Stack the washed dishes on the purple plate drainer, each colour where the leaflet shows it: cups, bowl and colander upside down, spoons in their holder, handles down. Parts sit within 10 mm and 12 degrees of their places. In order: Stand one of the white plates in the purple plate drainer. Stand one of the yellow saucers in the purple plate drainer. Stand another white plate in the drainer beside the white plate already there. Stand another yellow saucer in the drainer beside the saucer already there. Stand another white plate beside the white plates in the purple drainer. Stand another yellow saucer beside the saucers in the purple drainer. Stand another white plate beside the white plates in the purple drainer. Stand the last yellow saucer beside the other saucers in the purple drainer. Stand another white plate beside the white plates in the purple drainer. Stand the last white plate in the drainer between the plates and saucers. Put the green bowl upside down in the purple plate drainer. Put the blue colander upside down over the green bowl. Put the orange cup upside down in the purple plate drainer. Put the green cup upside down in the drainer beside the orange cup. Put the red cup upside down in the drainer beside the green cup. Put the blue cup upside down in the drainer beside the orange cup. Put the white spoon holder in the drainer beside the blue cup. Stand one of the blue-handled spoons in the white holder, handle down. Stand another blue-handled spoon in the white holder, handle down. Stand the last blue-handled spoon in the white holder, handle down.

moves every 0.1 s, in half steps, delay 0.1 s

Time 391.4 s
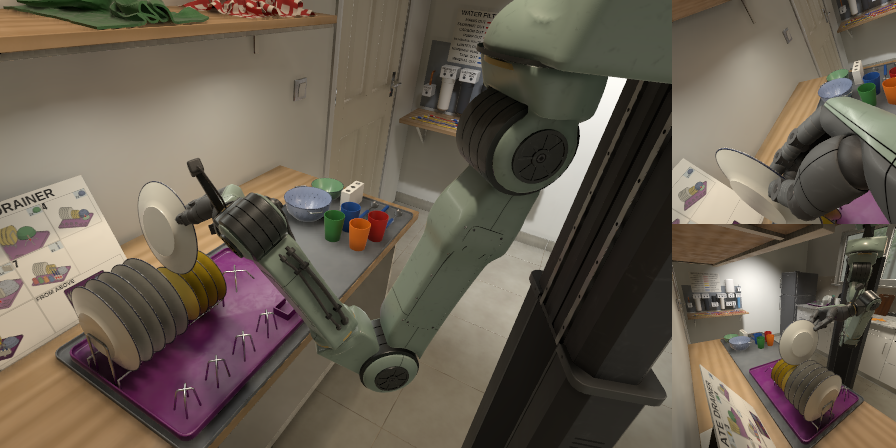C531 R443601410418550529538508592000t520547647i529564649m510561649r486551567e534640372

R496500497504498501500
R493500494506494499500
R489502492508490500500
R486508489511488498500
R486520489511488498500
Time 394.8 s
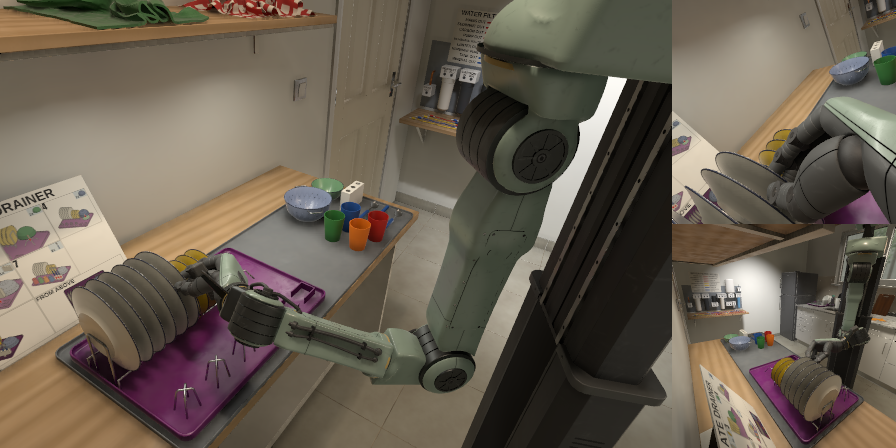C531 R439637408416548525527498596002t521544648i530566650m510563649r486551567e561644376

Rt499493501m499509501r501497508
Rt499497501r501497508
Ri501501500r500499506
R502500500m499500500r500500504
R507496497m499500500r500500503
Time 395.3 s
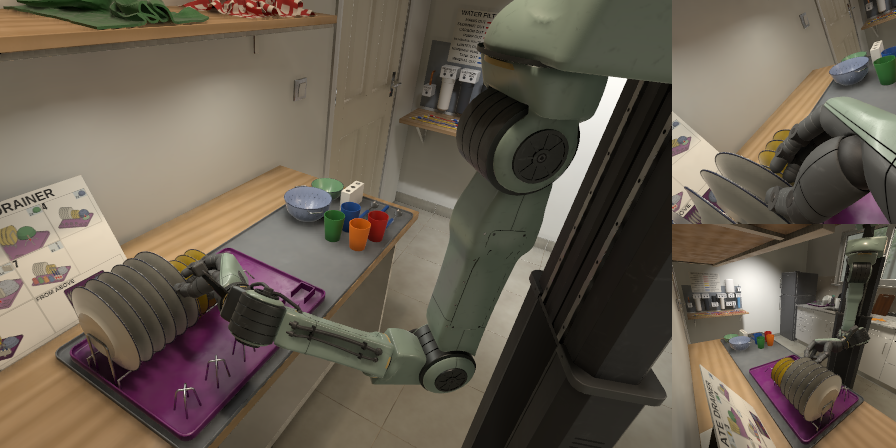C531 R439637408416548525527498596015t520538648i530573650m509573650r487548577e561644376

R511490494r500500502
R520480490t500501500
R532470482t500502500
R536466473499494494500
R533468466501484486500
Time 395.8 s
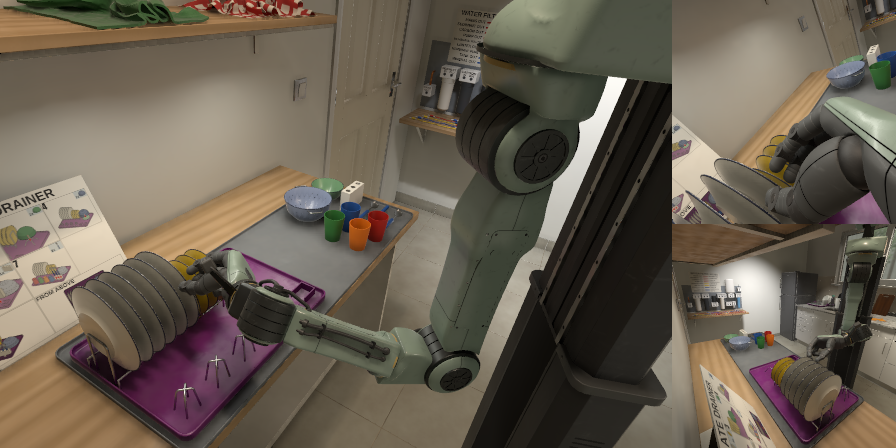C531 R444633405416549525527498596015t519539649i531573650m508573650r487548580e563644376

R521480457502472478500
R507494446504456468500
R498502438508444463500
R494504438510438463500
R492504437511436467500
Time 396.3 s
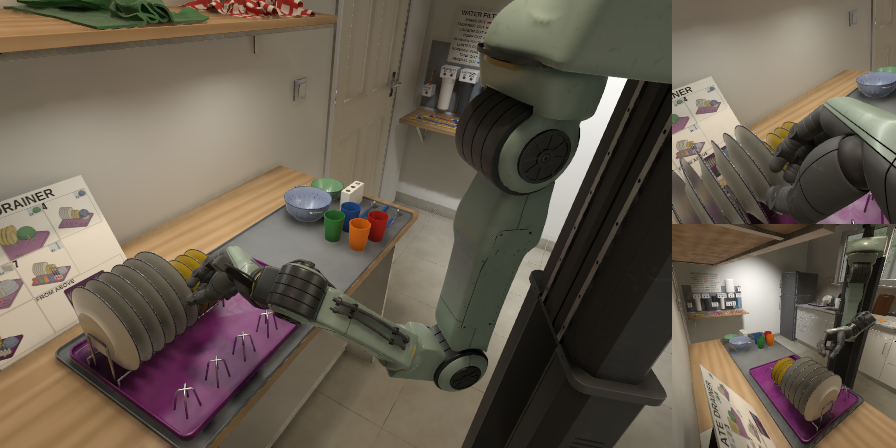C531 R449630391427568501494492599014t519540649i531573650m508573650r487548580e566644377

R492504437514432472500
R493504435517430477500
R495500434518426481500
R497498434519424487500
R501496435520424494500
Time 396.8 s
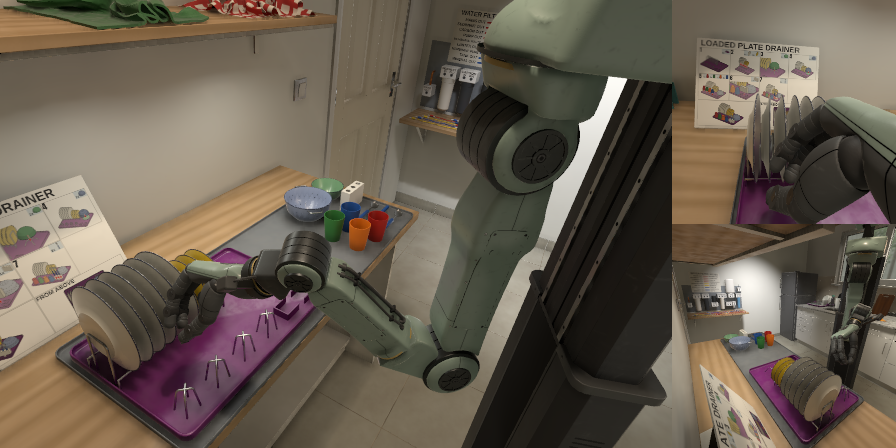C531 R449631371457586474432488572014t519540649i531573650m508573650r487548580e562644376

R503494435521424498500
R505492436520424504500
R507490434518424510500
R509490435518424514500
R511490437517424518500
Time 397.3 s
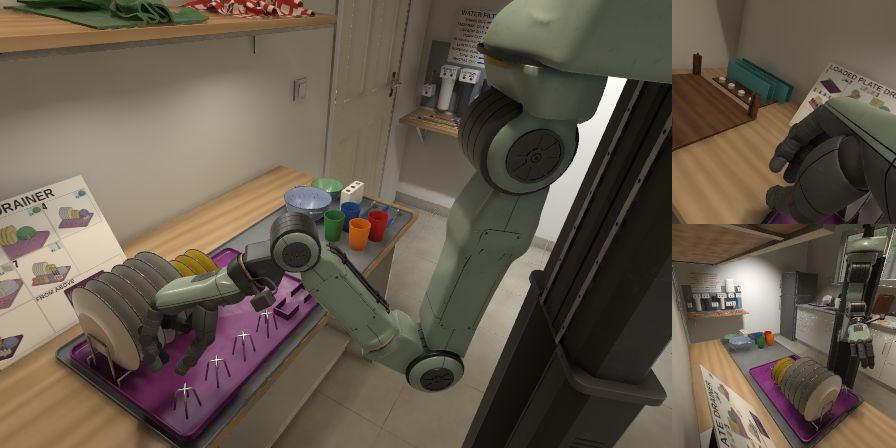C531 R451630353478593470402479505014t519540649i531573650m508573650r487548580e555644376

R513488437514424523500
R512488439511426527500
R513486444507434528500
R512488451503444525500
R509492465502458519500
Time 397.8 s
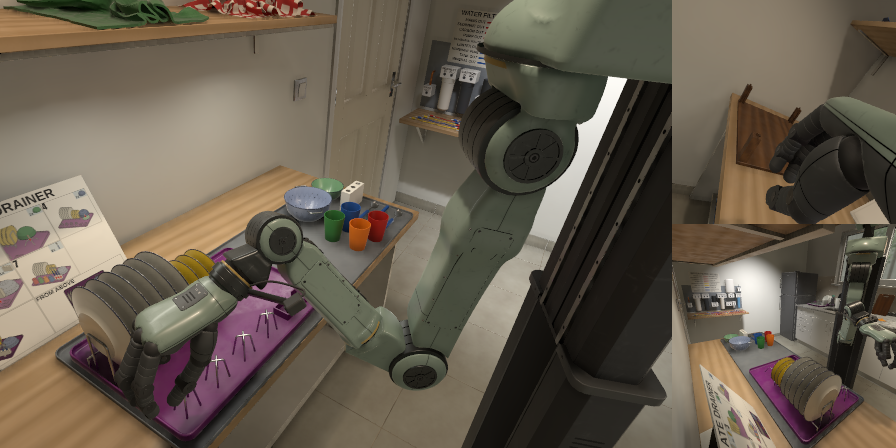C531 R454627335479593469429463439014t519540649i531573650m508573650r487548580e549643376

R506494479500474512500
R502496490499488506500
hold
hold
hold
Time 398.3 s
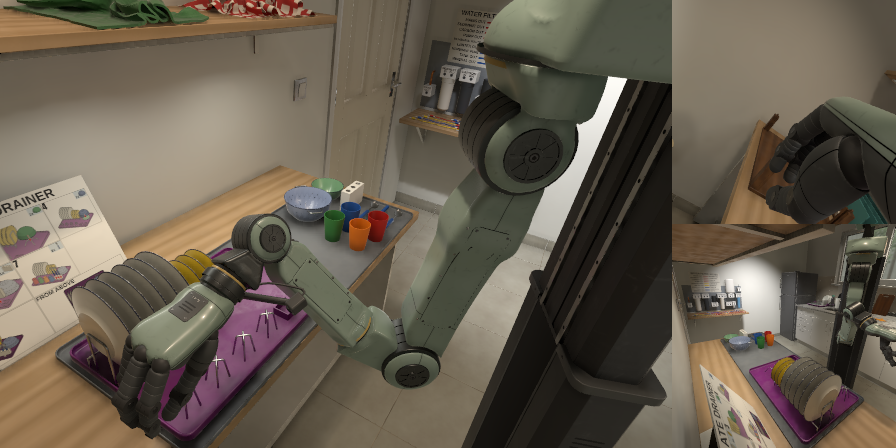C531 R456625330476591465449458425014t519540649i531573650m508573650r487548580e546643376

B500500498
B498500494
B494500487
B491500481
B488500475
B485500470
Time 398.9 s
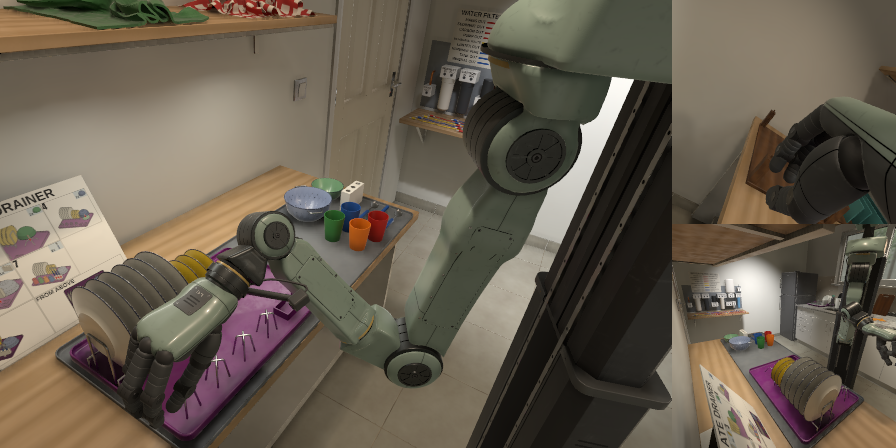C531 R456626334475591466446458427014t519540649i531573650m508573650r487548580e548643377

R500500502 B483501465
B481501460
B479501456
B476501451
B474501447
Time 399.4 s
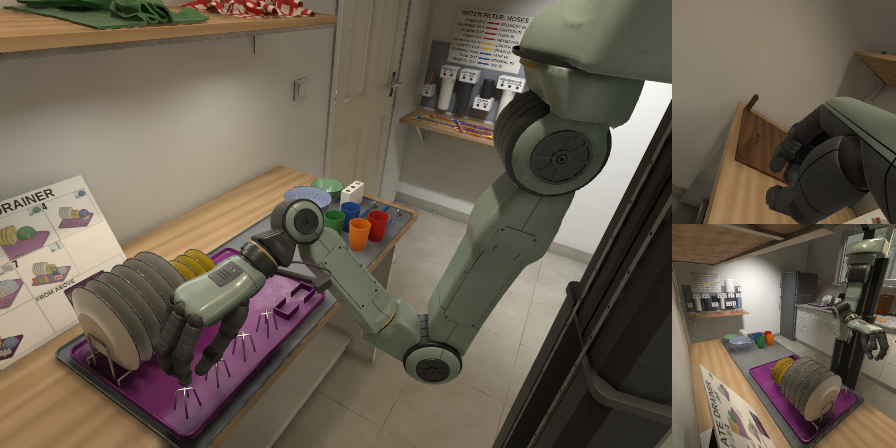C531 R462626350470591470436458436014t519540649i531573650m508573650r487548580e559643379

B473501444
B472502440
R500500500 B470502437
B469502437
B468502435
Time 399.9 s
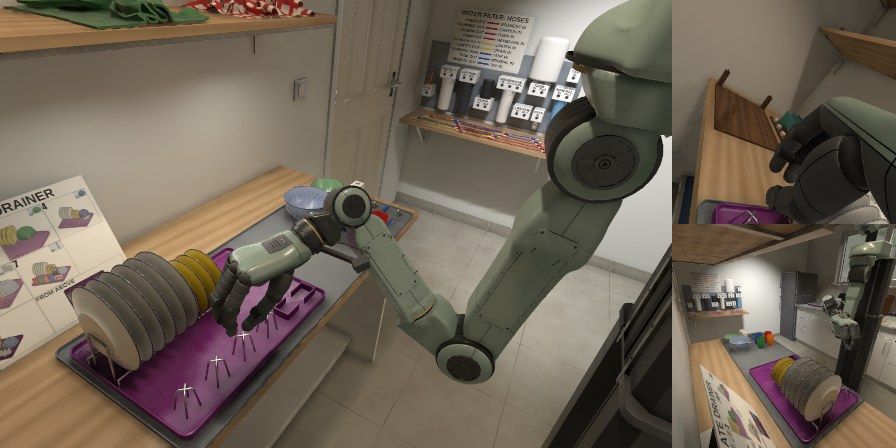C531 R475625374464591477423458452014t519540649i531573650m508573650r487548580e576643380

B468502434
R500500500 B468502433
B467502433
B467502433
B468502434
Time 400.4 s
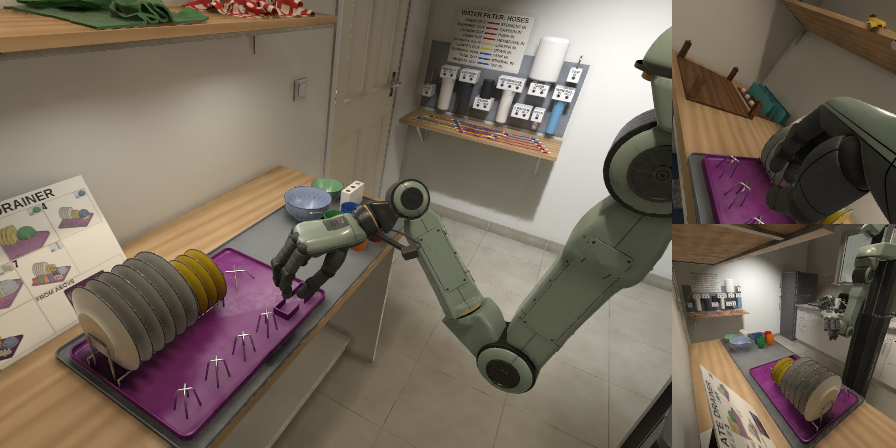C531 R496625396460591487413458473014t519540649i531573650m508573650r487548580e595643376

B469502435
B470502438
B472502440
B473502444
B474502448
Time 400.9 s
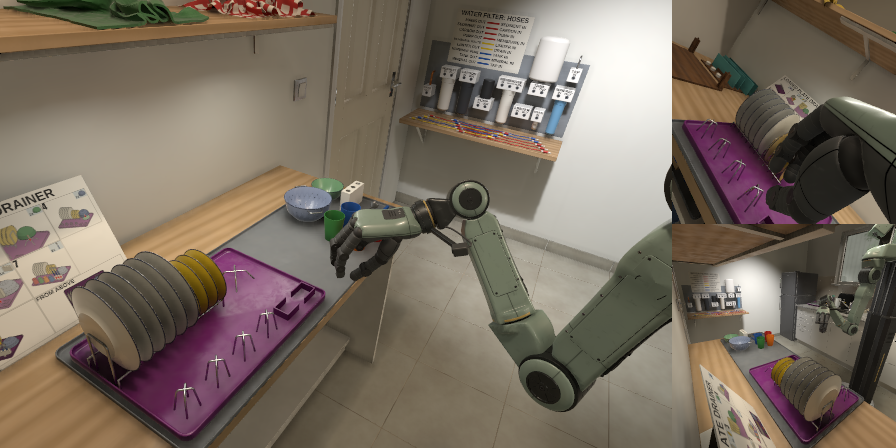C531 R521625412458591498409458495014t519540649i531573650m508573650r487548580e612643368

B476502452
B479502456
R498500500 B481501461
B483501465
B485501469
